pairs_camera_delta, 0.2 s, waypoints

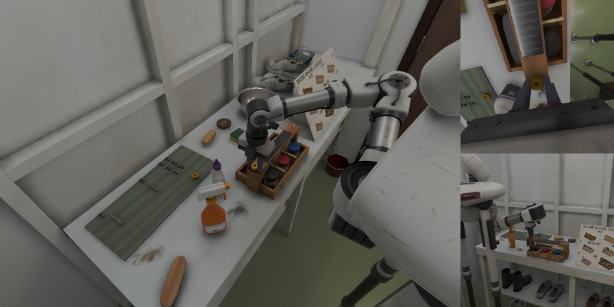R 86 43 887, 2 71 70, 83 37 -41, 27. Base. Camera 795, -3 -71 -70

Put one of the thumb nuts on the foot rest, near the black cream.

position x=+3 y=-1 z=+1 rotation rx=+1.2 ry=+23.6 rz=+22.7 grip=+12 | base forward=+0 left=+0 turn_left=+0.0
